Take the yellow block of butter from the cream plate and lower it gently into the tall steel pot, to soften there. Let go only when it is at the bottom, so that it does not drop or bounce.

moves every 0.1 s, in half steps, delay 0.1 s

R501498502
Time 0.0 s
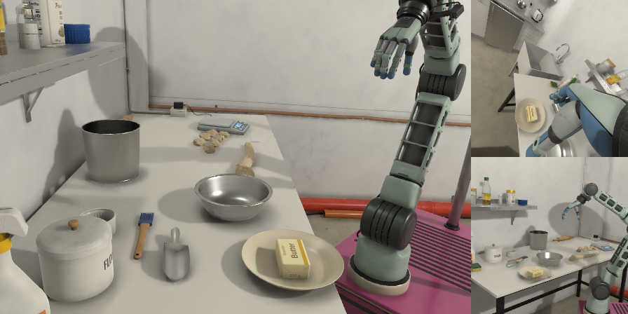C520 R589527459500600501431501428080t513490603i518589604m503590605r489590602l476588586e659540544

R493508497500504500500
R482520490501508497500t500501500i500499500m500499500r500499500
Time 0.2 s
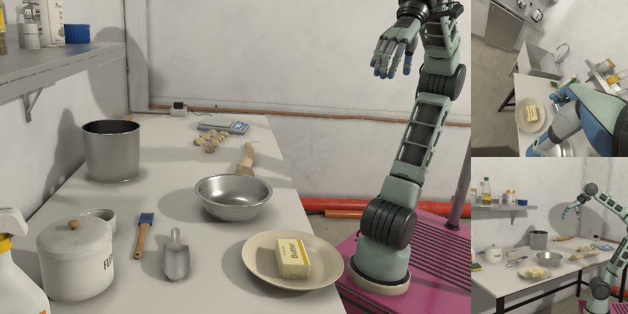C520 R589527459500600501431501428080t513490603i518589604m503590605r489590602l476588586e659540544

R465538482499516494500t500504501i500498501l500499500
R450556477499524491500t500509502i500495501m500497500r500498500l500499501
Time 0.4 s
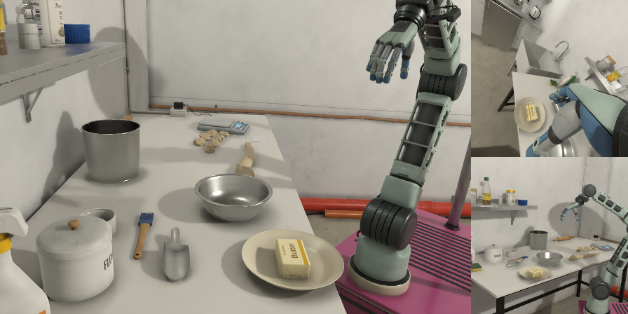C520 R586530458502600501428502431080t513490603i518588605m503589605r489589602l476588586e659540543

R440570471499528491500t500500501i500499500m500498500
R433580468499530491500t500499500m500498500r500498500l500498501
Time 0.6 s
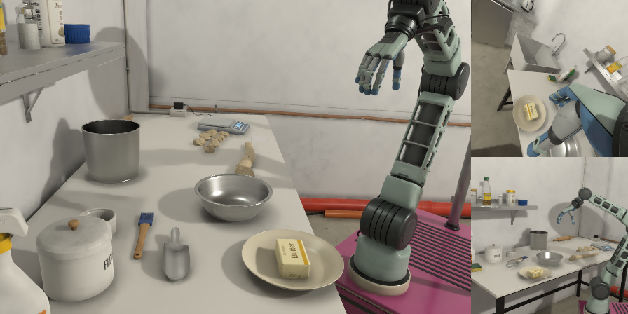C520 R580537455506600500421504438078t513495605i518585605m503588605r490588602l476587586e659539540

R434584470497530492500i500502500r500499500l500499501
R436586469497528492500i500500501m500499500r500499500l500499501
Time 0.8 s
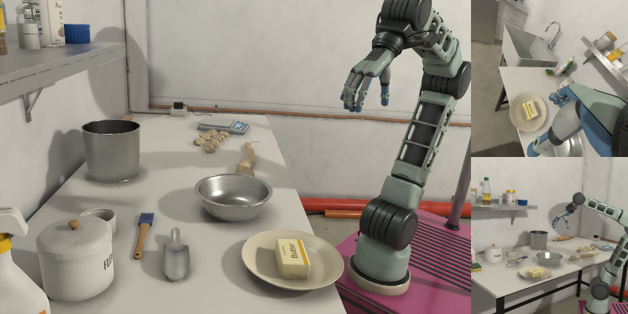C520 R573546451509600499415507448080t513493604i518586605m503587605r490587602l476586587e658538536

R440586471497528492500
R443590472497526492500i500499500
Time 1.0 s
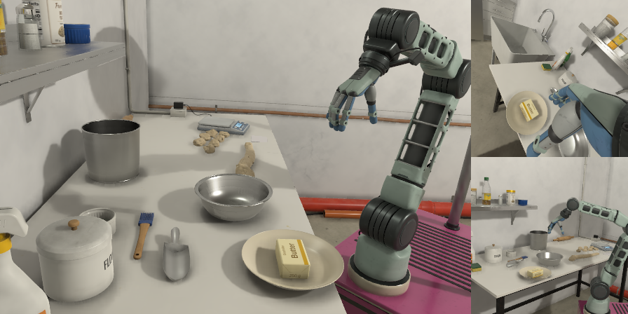C520 R566556448512599497410509457080t513492604i518587605m503586605r490587602l476586587e657536532

R446592474496524493500
R450596477496524493500
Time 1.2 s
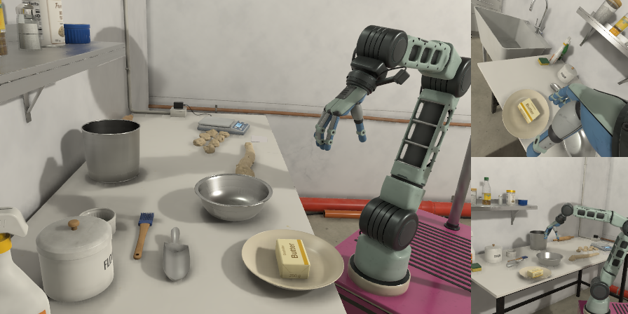C520 R560566445515599495407512465080t513493604i518586605m503586605r490586602l476585588e654535528

R453596477497522495500l500501499
R455598476497520495500
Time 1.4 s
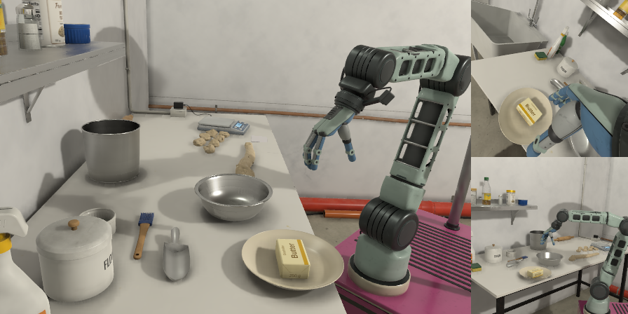C520 R554577442517598492405514474080t513493604i518586605m503586605r490586602l476585588e651533524

R456598478495520496500
R459596479495518496500
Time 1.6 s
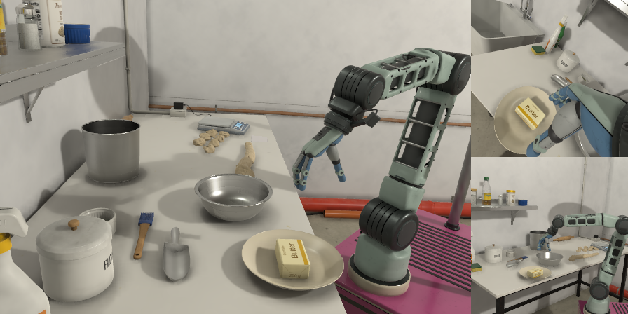C520 R549587439518598489403516481080t513493604i518586605m503586605r490586602l477583588e646532520

R459592479495516496500
R461584479496514498500
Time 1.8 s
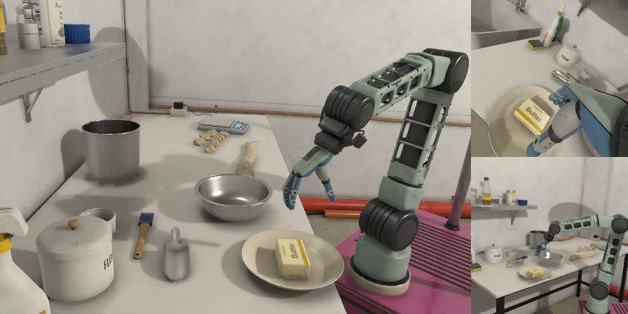C520 R544598437519597486402517487080t513493604i518586605m503586605r490586602l477583588e641531516

R470568486499510498500
R478546490499506498500
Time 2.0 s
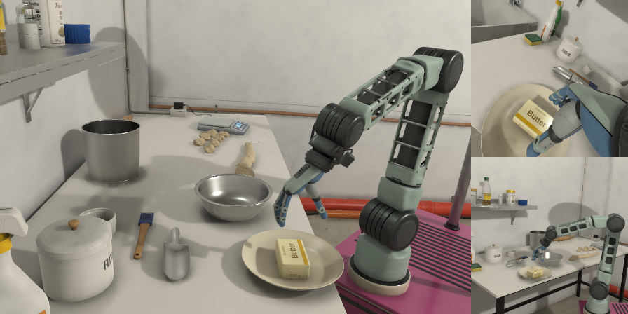C520 R540607434519597485402518491080t513493604i518586605m503586605r490586602l477583588e635530512

R490524495
hold
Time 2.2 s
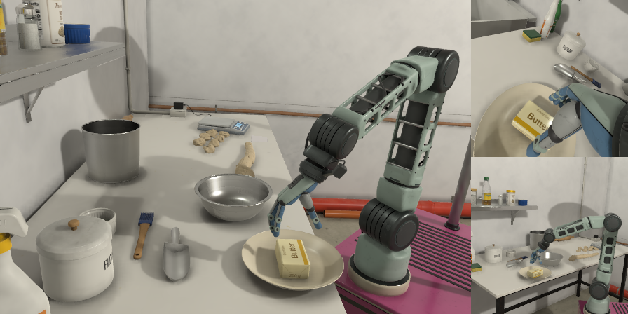C520 R538611434520597484402519493080t513493604i518586605m503586605r490586602l477583588e631529509

hold
hold
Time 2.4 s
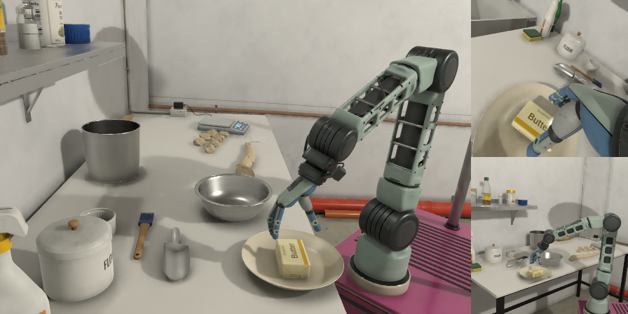C520 R538612433520597484402519493080t513493604i518586605m503586605r490586602l477583588e630529509

hold
hold
R501496502
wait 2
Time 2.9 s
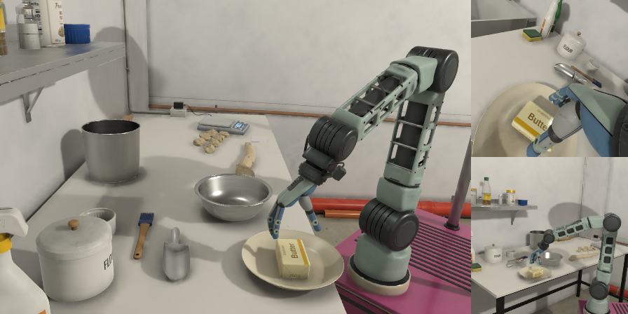C520 R538612433520597484402519493080t513493604i518586605m503586605r490586602l477583588e630529509

R503500501
R500510500
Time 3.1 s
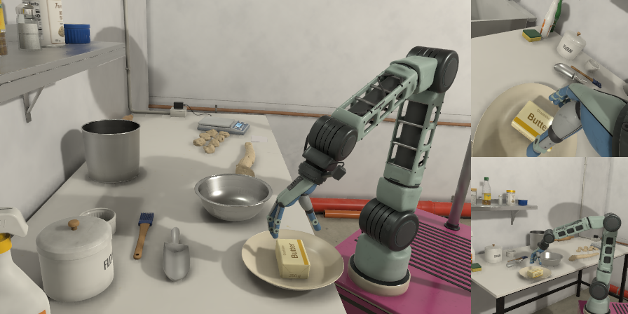C520 R538611434519597484402519493080t513493604i518586605m503586605r490586602l477583588e630529509

R500522500
R501538502
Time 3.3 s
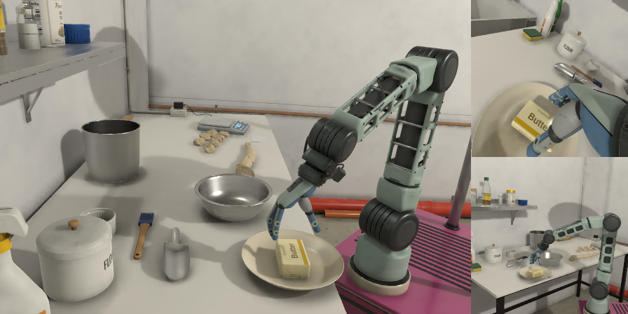C520 R538613433519597484402519493080t513493604i518586605m503586605r490586602l477583588e630529509

R501546502498500501500
R500544500
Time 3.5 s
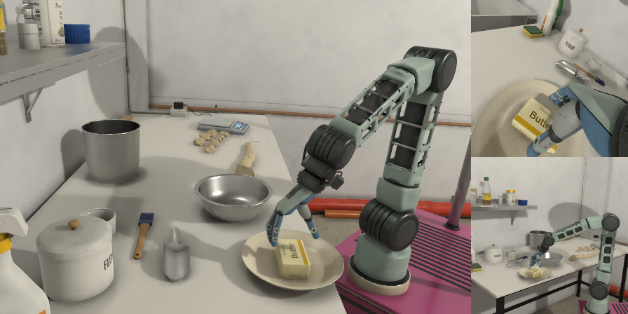C520 R538618434520597484402519493080t513493604i518586605m503586605r490586602l477583588e628529508

R500540500
R501530502
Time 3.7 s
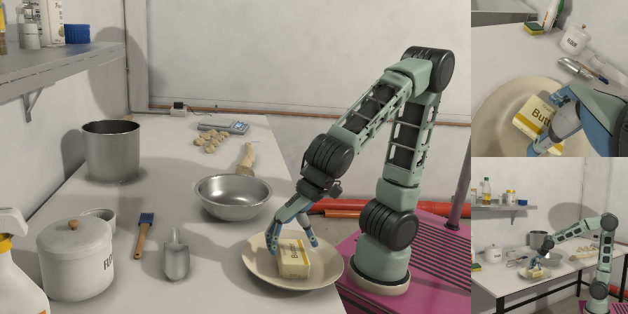C520 R538623433519597483402518493080t513493604i518586605m503586605r490586602l477583588e627529507

R503522501
R503510501
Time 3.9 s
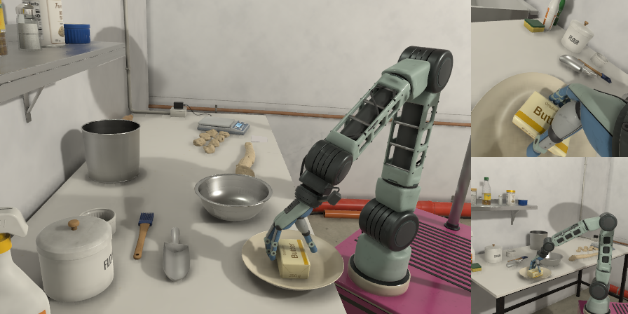C520 R538626433519597483402518493080t513493604i518586605m503586605r490586602l477583588e625529506

hold
R501498502
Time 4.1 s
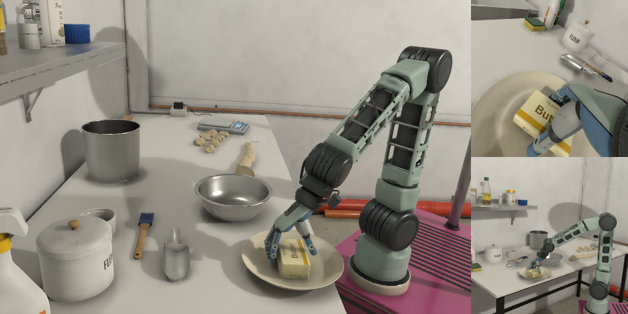C520 R538627433519597483402518493080t513493604i518586605m503586605r490586602l477583588e624529506

Rt500506500i500494500m500495500r500495500l500495502
hold
Rt500505500i500494500m500495500r500495500l500495502
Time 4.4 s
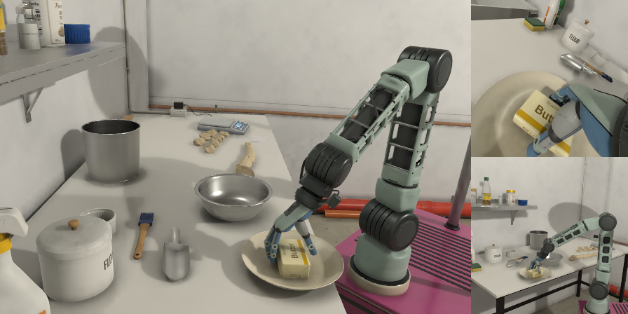C520 R538627433519597483402518493078t513494605i518584605m503585605r490585602l477581589e624529506

Rt500504500i500494500m500495500r500495500l499495501
Rt500505500i500494500m500495500r500495500l499501500
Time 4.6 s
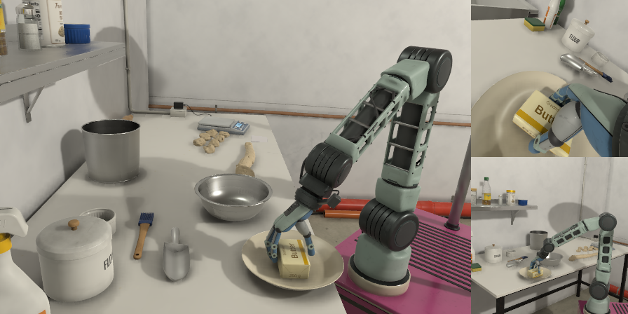C520 R538627433519597483402518493069t513498604i518580605m503581605r490582602l478576591e624529506

Rt500505500i500494500m500495500r500495500
Rt499500500i500494500m500495500r500495500
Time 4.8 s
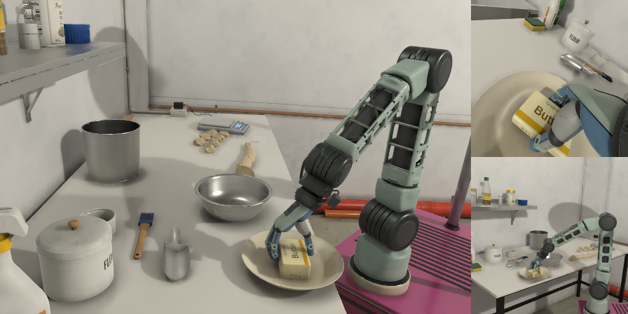C520 R538627433519597483402518493064t513500604i518576605m503578605r490578602l477573592e624529506

Rt500499500i500499500m500495500r500495500
Rm500495500r500495500
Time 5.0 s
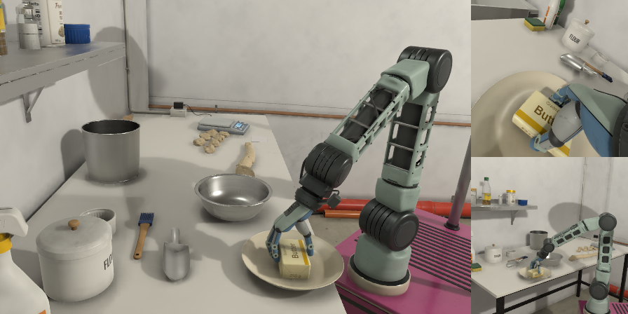C520 R538627433519597483402518493061t513501604i518575605m503575605r490575602l477576591e624529506

Rt500501500i500499500m499500500r500494500
Rt500513501i500493501m500498500r500496500l500499500
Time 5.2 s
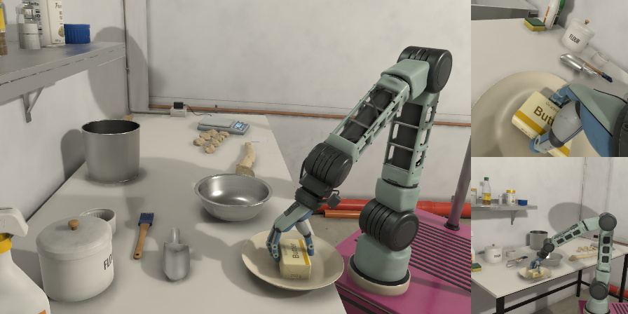C520 R538627433519597483402518493062t512499604i518574605m503573605r490573602l477577591e624529506

Rt501524500i500488500m500496500r500498500
Rt501532497i500485499m501493499r500497500l500498501
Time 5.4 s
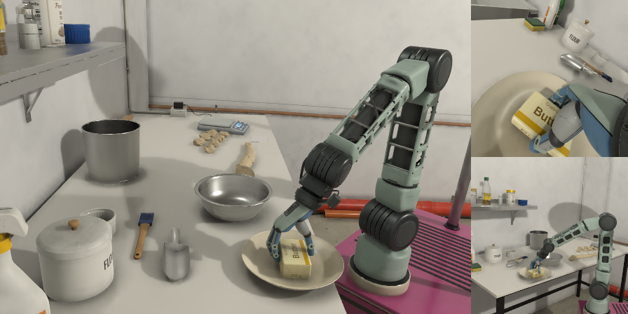C520 R538627433519597483402518493061t513499604i518573605m503573605r490571602l477576591e624529506

Rt501530497m500493499l500497501
Ri499484499m500492499
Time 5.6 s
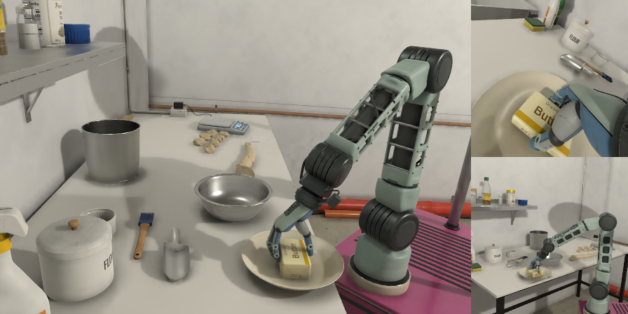C520 R538627433519597483402518493058t513502605i518573606m503573605r490572602l477576591e624529506

Rt501528497l500499500
hold
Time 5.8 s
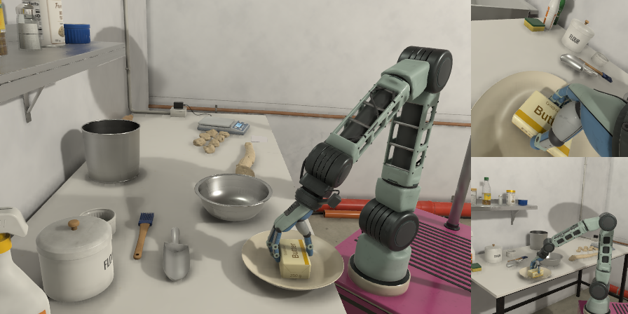C520 R538627433519597483402518493058t513503605i518573606m503573605r489572602l477573592e624529506

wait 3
R501500502
hold
hold
